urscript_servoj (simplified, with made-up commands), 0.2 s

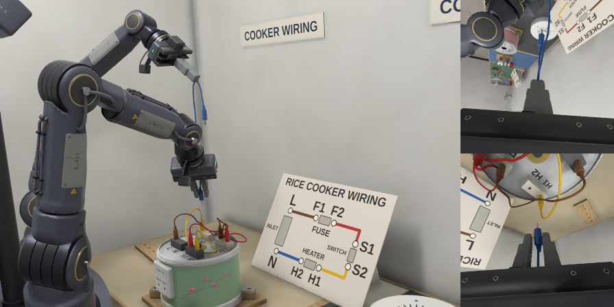R joints -54 19 -32 106 19 38 -52, 453 7 281, 32 48 -82, -86 50 -4, 15. L joints -2 18 50 58 -14 76 -18, 456 0 588, 39 -66 -64, 86 51 0, 0. Torso joints 507. Base. Camera 17 -1198 606, 40 90 -17, 91 -41 -7
right: servoj([-0.9397, 0.3259, -0.5668, 1.8428, 0.3250, 0.6690, -0.9036])
right: rq_move(219)
left: servoj([-0.0284, 0.3057, 0.8768, 1.0205, -0.2437, 1.3204, -0.3203])
left: rq_move(255)
set_torso([0.507])
set_base([0.000, 0.000, 0.0000])

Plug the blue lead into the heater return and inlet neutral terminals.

right: rq_move(254)
left: rq_move(254)
set_base([0.000, 0.000, -0.0001])
